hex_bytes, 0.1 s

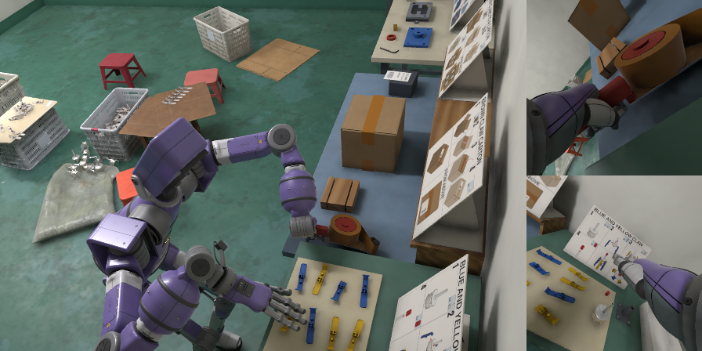R -140 1015 610, 13 99 -5, 92 -14 -36, 30, tips 55 104 74, 27 143 97, 4 153 102, -17 145 98. L -35 1305 1067, -20 98 6, -30 0 -96, 0, tips 47 -70 98, 19 -36 104, 6 -32 73, -9 -28 73. Base. Camera 1326, -10 67 73, 99 14 0

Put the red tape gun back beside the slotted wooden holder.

800800800800800800B0E800800800800800800800800800800800800800800800800800800FFF7E683283380D7D68208017EC8458007F682B800800800
